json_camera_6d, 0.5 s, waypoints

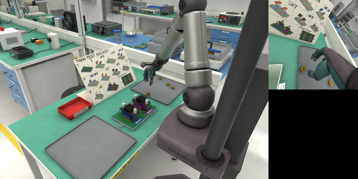R 94 -51 1179, -2 85 52, -37 -49 79, 41, tips 15 19 124, 24 75 126, 6 75 125, -10 40 66, -22 39 60. Base. Camera 680, 1 -85 -53
{"arm": {"position": [0.094, -0.051, 1.179], "rotation": [-0.927, 0.182, -0.328, -0.375, -0.487, 0.789], "gripper": 0.041, "thumb": [0.015, 0.019, 0.124], "index": [0.024, 0.075, 0.126], "middle": [0.006, 0.075, 0.125], "ring": [-0.010, 0.040, 0.066], "little": [-0.022, 0.039, 0.060]}, "base": [0.000, 0.000, 0.000]}

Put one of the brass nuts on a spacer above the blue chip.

{"arm": {"position": [0.095, 0.021, 1.224], "rotation": [-0.928, 0.184, -0.323, -0.371, -0.495, 0.785], "gripper": 0.041, "thumb": [0.015, 0.019, 0.125], "index": [0.024, 0.075, 0.126], "middle": [0.006, 0.075, 0.125], "ring": [-0.010, 0.040, 0.066], "little": [-0.021, 0.039, 0.060]}, "base": [0.000, 0.000, 0.000]}
